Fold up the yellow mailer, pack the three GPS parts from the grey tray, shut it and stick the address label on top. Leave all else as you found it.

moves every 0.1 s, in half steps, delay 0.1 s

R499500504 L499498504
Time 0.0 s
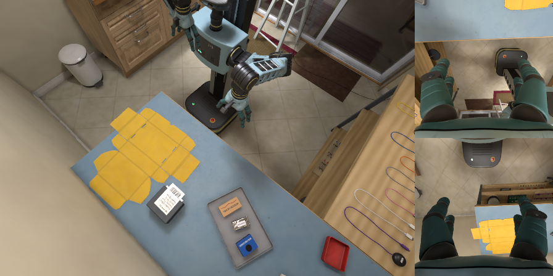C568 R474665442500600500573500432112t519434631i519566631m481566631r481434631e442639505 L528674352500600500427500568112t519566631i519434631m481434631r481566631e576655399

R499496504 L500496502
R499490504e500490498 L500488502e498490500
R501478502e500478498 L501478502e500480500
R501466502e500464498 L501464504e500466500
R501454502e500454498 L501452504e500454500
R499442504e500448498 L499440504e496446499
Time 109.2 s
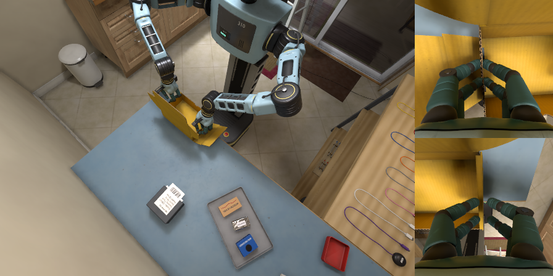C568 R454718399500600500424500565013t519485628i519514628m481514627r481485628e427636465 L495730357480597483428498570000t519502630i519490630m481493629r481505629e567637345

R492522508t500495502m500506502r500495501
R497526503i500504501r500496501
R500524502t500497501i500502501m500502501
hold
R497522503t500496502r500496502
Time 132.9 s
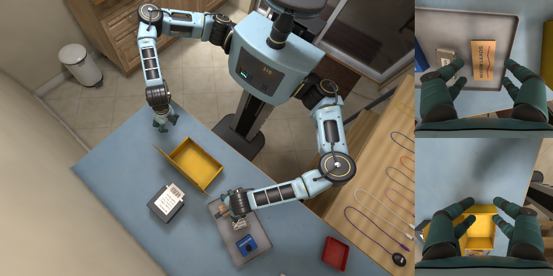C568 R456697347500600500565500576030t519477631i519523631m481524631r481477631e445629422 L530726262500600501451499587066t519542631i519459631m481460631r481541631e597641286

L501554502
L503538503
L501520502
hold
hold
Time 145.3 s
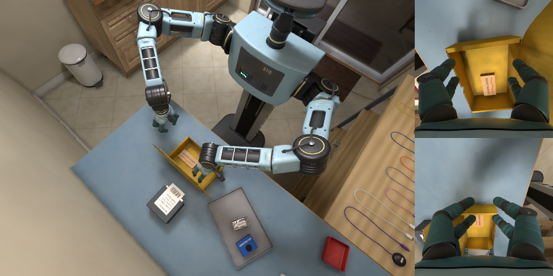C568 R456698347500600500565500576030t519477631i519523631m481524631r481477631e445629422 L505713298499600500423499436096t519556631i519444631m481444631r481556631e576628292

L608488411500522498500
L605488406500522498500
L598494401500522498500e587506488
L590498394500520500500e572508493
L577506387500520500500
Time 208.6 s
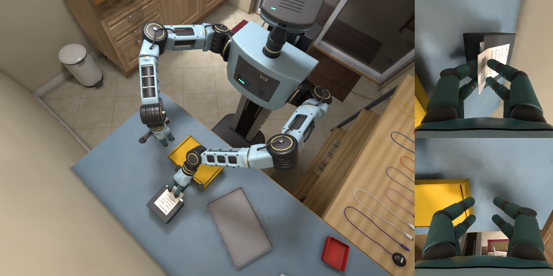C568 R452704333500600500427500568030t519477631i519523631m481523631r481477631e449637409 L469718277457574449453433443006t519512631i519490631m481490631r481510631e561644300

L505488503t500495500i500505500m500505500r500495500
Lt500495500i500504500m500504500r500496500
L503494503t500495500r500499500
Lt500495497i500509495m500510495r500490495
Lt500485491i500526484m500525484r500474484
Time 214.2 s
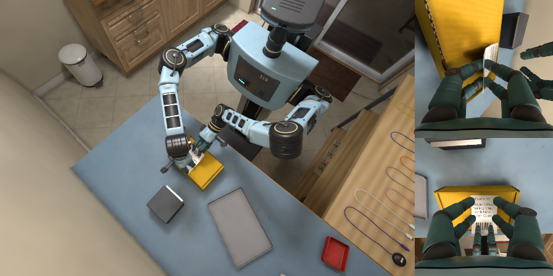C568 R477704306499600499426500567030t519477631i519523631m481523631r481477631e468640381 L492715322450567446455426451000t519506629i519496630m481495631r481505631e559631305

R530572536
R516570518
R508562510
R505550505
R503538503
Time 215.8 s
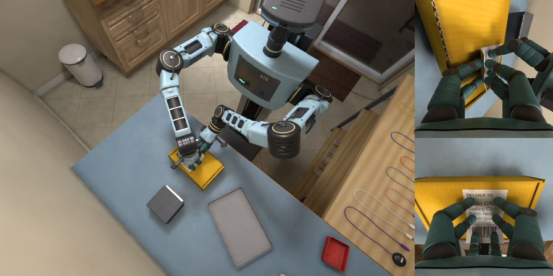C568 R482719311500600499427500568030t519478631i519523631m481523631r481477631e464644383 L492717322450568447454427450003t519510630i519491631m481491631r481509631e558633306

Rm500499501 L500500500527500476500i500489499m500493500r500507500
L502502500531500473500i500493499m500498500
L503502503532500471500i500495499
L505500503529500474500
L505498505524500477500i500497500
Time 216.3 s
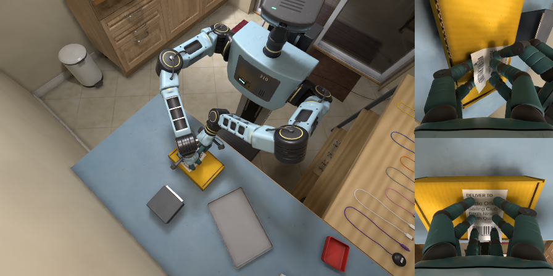C568 R482719311500600500427500568030t519477631i519523631m481523631r481477631e464644383 L492718322463584460443445438019t519517631i519481630m481483631r481517631e562633302

Rt500498501 L505498505516500485500
Li500497501e502498499
Ri500499500 Li500498501
Rr500499500 Li500502500
Li500504500
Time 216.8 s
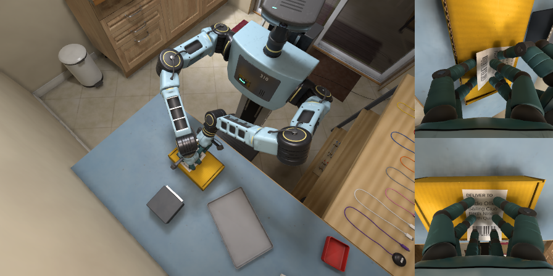C568 R482719311499600499427500568030t519477631i519523631m481523631r481477631e464644383 L493718323470590468439456434022t519517631i519479631m481483631r481517631e564633301

Rt500497501
hold
Rm500500499
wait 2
L499500498
hold
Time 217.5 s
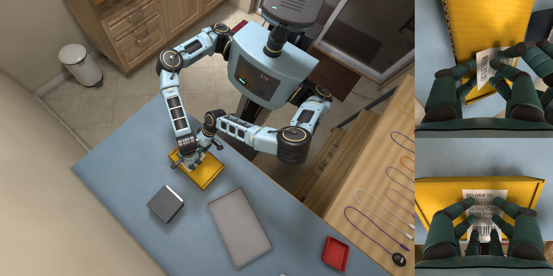C568 R482719311500600499427501568030t519477631i519523631m481523631r481477631e464644383 L492718323470590468439456434018t519517631i519483631m481483631r481517631e564633301

Rm500500501 L499502498
hold
hold
Ri500499501 L512498511t500506500i500494500m500494500r500506500
L525494525500500502500
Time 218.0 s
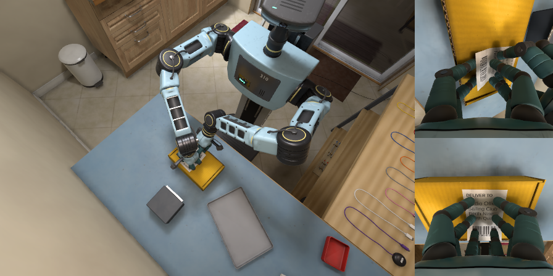C568 R482719312500600499427501568030t519477631i519523631m481523631r481477631e464644383 L492718323470590468439456434018t519517631i519483631m481483631r481517631e564633301

Rm500501500r500500501 L539482532494500507500r500505500
R501512502t500497501 L549468535487500511500
R506492508 L554454530481500518500
R515472516 L557446526476500521500e515450516
R531466532 L552448523476500521500e510454517
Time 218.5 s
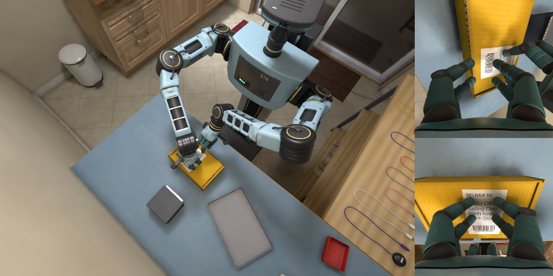C568 R482719312500600499427500568030t519477631i519523631m481523631r481477632e464644383 L499714328465586463442449436029t519523631i519477631m481477631r481523631e565629301

R544470548t500501500r500500499 L545454519479500518500e506460518
R542496547t500502499i500501499 L529470515
R530522536 L515484508
R516536518
R506538508
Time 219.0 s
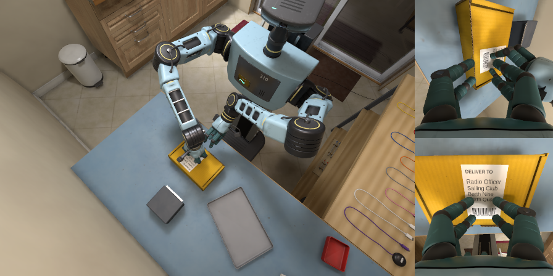C568 R488716319500600499426500568030t519476631i519523631m481523631r481477631e461640387 L507706331456577454448436443030t519523631i519477631m481477631r481523631e567622304

R503526503
hold
hold
Ri500500501
R501512502t500502500i500497500m500496499r500504499
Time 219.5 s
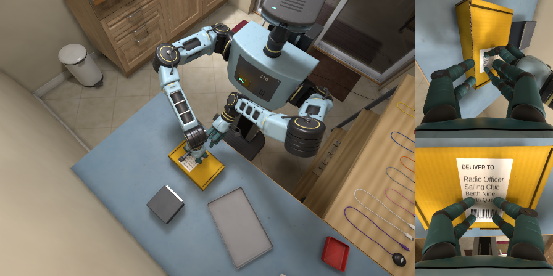C568 R489720319499600499426500568030t519477631i519523630m481523631r481477631e461642387 L507705331456577453448436443030t519523631i519477631m481477631r481523631e567622304

Rt500505499i500492499m500491498r500509498
Rt500507499i500490498m500488497r500511497
Rm500491498
Rt500503499m500497499r500503499
Rt500500501i500499500m500503501r500498501
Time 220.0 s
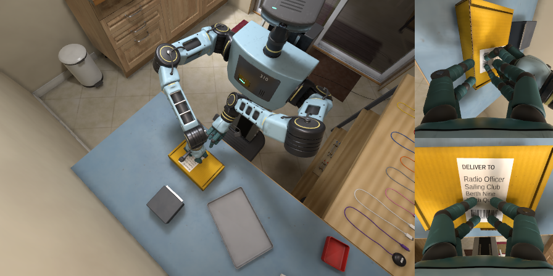C568 R489720319499600499426500568018t519482629i519516629m481513629r481486628e461642387 L507705331456577453448436443030t519523631i519477631m481477631r481523631e567622304

R499498504t500498501i500503501m500505501r500495501 L504496493t500510500i500490500m500490500r500510500
R497480503t500492502i500509502m500510502r500490502 L509492480
R491452504502504499500t500487502i500515502m500515502r500484502 L516484459
R478422505502508500500t500487501i500515502m500516502r500484502 L526478436t500504500
R460410513502518500500 L535472424
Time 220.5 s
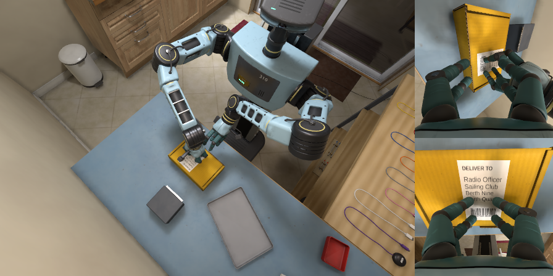C568 R488717319500600499427501568035t519473631i519524630m481524631r481476630e461641387 L508704327456577454448436443048t519532631i519468631m481468631r481532631e570621302

R437416522502528500500 L537468414e603488466
R419428530500536500500i500503500 L538468412e608490473
R407436535500540500500 L534468412e609494477
R411444536500538500500 L534470412e608502481
R424452531502534500500 L536468412e607514483
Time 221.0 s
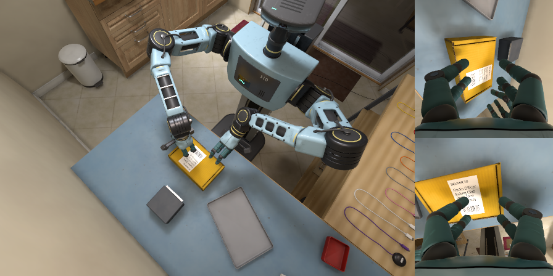C568 R475701324500600499442501582049t519467631i519533631m481533632r481467631e456634396 L515698310456577454448436443050t519533631i519467631m481467631r481533631e590619296

R445466522502524500500 L534472418e599530483
R470480513 L529474431e584536485
L523482450
L513490470
hold
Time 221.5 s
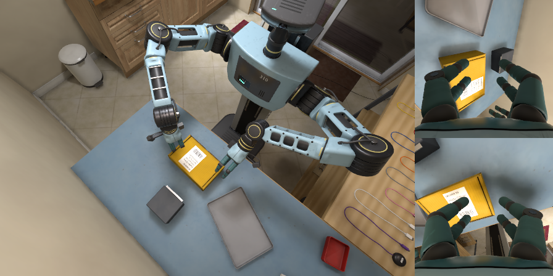C568 R466696327500600500454500589049t519467631i519533631m481533632r481467631e454632402 L520693296456577454448436443050t519533631i519467631m481467631r481533631e609624293

R500500502
Re503496497 L500498502
hold
hold
hold
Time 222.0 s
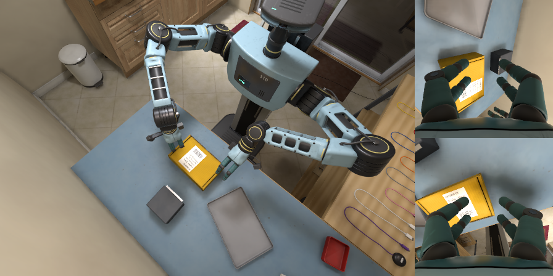C568 R466696327500600500454500589049t519467631i519533631m481533632r481467631e454632402 L521693295456577453448436443050t519533631i519467631m481467631r481533631e611625293

hold
hold
L501498504
hold
hold
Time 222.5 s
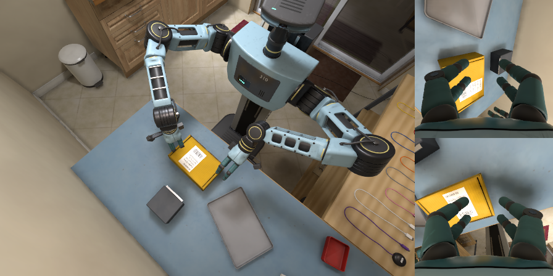C568 R466696327500600500454500589049t519467631i519533631m481533632r481467631e454631402 L521693295456577453448436443050t519533631i519467631m481467631r481533631e611624293

hold
hold
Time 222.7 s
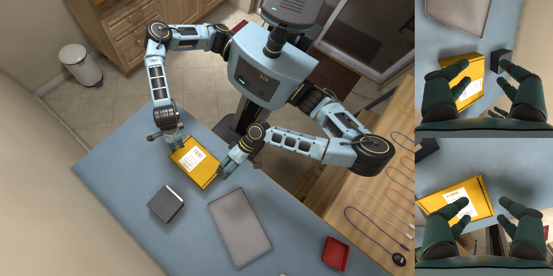C568 R466696327500600500454500589049t519467631i519533631m481533632r481467631e454631402 L521693295456577453448436443050t519533631i519467631m481467631r481533631e611624293

hold
hold
hold
hold
hold
hold
hold
hold
hold
hold
hold
hold
hold
hold
hold
hold
hold
hold
hold
hold
L501498502
done
